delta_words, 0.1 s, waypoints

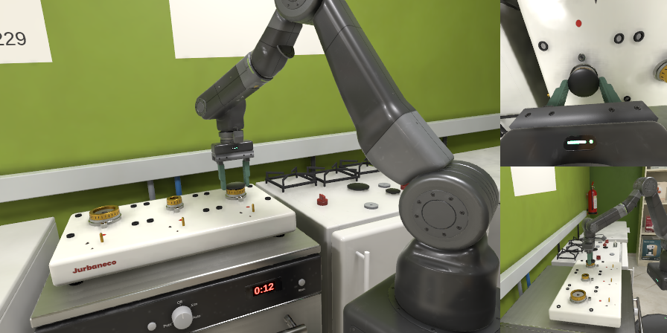R -60 256 901, 0 100 -2, -94 0 -35, 59. Base. Camera 1215, -1 23 97, 100 7 0

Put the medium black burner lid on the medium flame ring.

R down 2 close 10 B501500500
